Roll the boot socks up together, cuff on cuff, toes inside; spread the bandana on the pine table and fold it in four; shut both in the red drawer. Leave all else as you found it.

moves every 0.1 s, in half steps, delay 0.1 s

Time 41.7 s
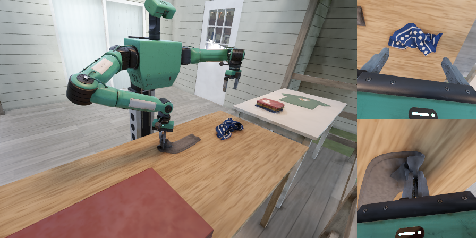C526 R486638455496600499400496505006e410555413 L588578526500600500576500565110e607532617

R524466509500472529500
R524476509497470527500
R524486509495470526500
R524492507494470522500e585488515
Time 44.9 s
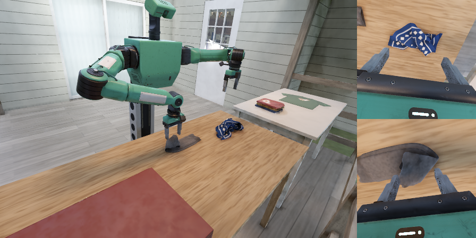C526 R500629456505600504423506436073e417550412 L587578526500600500576501565110e607532617

R498498500502500498503
hold
R498498500
hold
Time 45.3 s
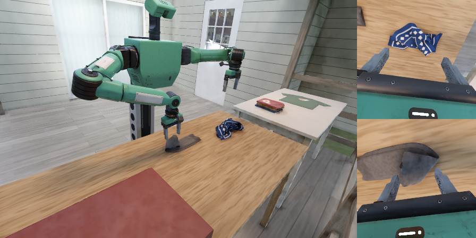C526 R499629456508599507423510437073e414550412 L588578526500600500576501565110e607532617

R498498500500500500503
hold
hold
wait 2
R488506502502516498497
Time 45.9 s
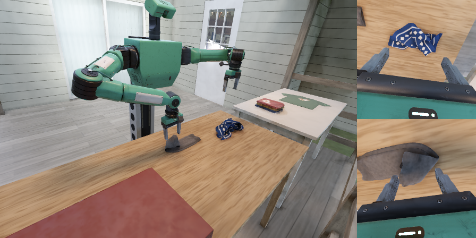C526 R499629456508599507423510437076e414550412 L588578526500600500576500565110e607532617

R478516504501532496493
R469530506503546495500
R465540507503552495500e464524505
R473548506501538496500e477528507
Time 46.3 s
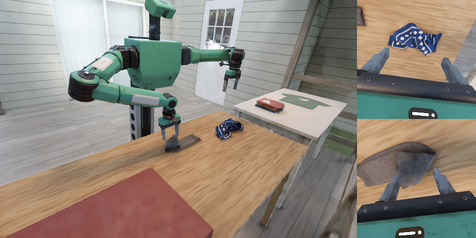C526 R495634456512599506410513458069e407554413 L587578526500600500576501565110e607532617

R487544505499518496500
R494530501500506500500
hold
hold
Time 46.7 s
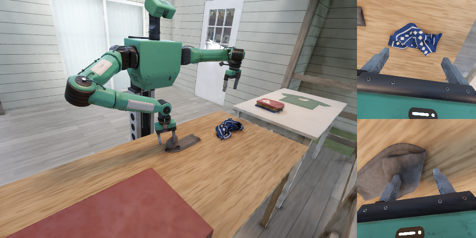C526 R492641457514599504406515470069e406558414 L587578526500600500576500565110e607532617

hold
hold
R498502500
R500522500
R500542502
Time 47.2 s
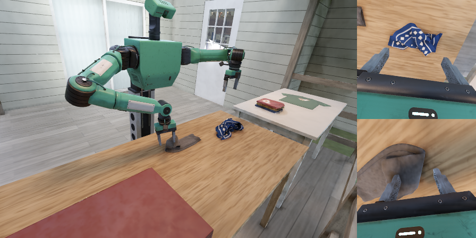C526 R492643457514599504406515470069e406559414 L587578526500600500576500565110e607532617

R498536502
R498516502
hold
R498508500502500500483
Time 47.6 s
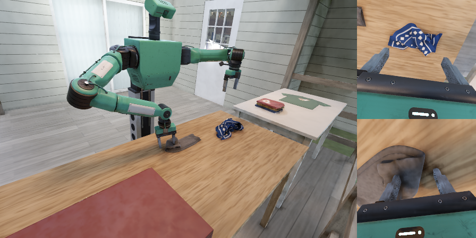C526 R493647457514599504406514470069e407561414 L587578527500600500576501565110e607532617

R498506502
R502504502500500498469
R505504503
R509506504500500502490
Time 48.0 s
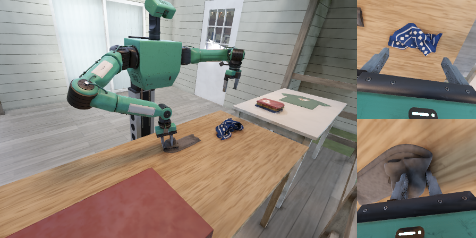C526 R493646457515599504406516470037e407561414 L588578527500600500576501565110e607532617

R513506505500500502490
R513506505500500502490
R516506507500500500490
R516506507500500500490
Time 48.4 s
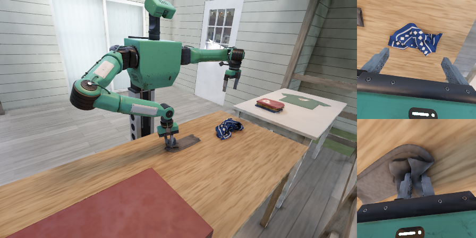C526 R496646458515599505406516470018e410561414 L587578526500600500576500565110e607532617

R518506509498500500491
R518506509498500502494
R513506505500500502494
R505506503500502500495
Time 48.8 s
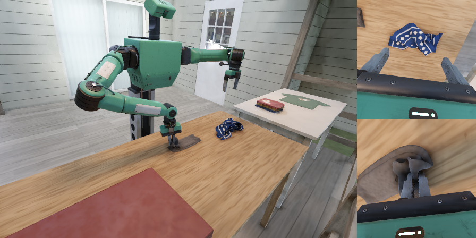C526 R500646459514599504406515470009e414562414 L587578526500600500576500565110e607532617

R500506500500502500495
R498506500
hold
hold
R500500502499500504500
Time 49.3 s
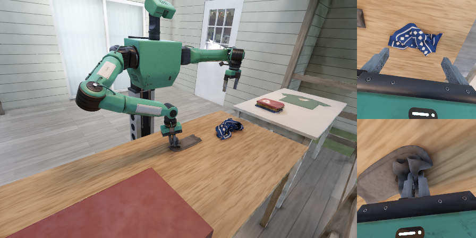C526 R501646459515599505406515470008e415562414 L587578526500600500576500565110e607532617

R500490502496498511500
R505476505493498518500
R508464509491494524500
R513458512489490529500
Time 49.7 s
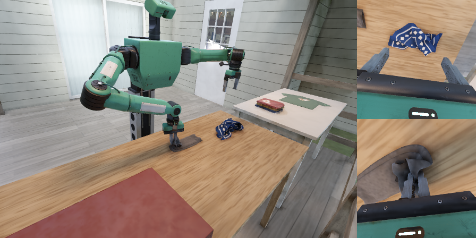C526 R502642460503600501405503468008e423560414 L588578526500600500576500565110e607532617

R515458513488484529500
R517462515487480527500
R518466517489478527500
R520474516489478525500
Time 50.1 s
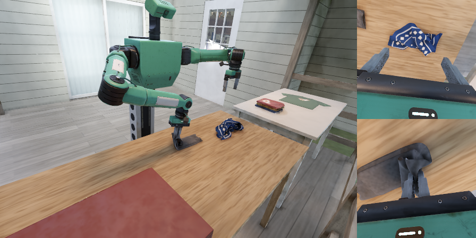C526 R505635463486599493411484458008e437555415 L588578526500600500576500565110e607532617

R520482516486476523500
R518490517486474521500
R520494516486472519500
R520500516485472517500
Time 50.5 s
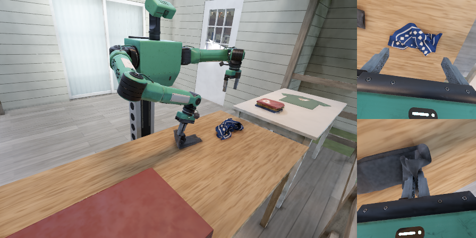C526 R510632466472593478425464444008e458551422 L588578527500600500576500565110e607532617

R520504516485472517500
R520512516483474518500
R520520516481476518500
R520528516481478518500
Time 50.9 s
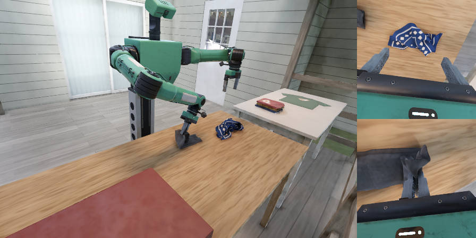C526 R514634470466587464440450437008e469551428 L588578527500600500576500565110e607532617

R520532516481480516500
R513528512484484513500
R508518509489488508528
R503508504
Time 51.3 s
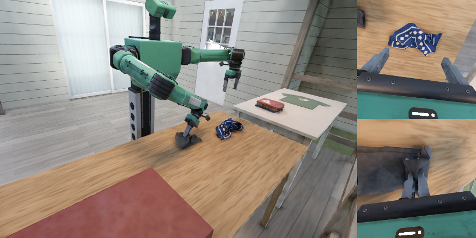C526 R518640472462577448455436438016e483555440 L588578527500600500576501565110e607532617

hold
hold
hold
R498494500504500497500
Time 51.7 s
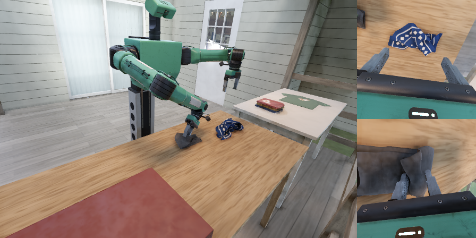C526 R518641473463576447456436437036e483556440 L588578526500600500576500565110e607532617

R496486499509500492509
R493476495518500486500
R492468491525500483516
R492464489531500480500
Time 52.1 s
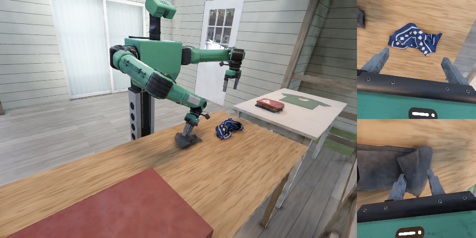C526 R518637472468583454452444432052e479553436 L588578527500600500576501565110e607532617

R490468490532500477507
R489476488534500477500
R489486488534500477507
R487492486532500477500
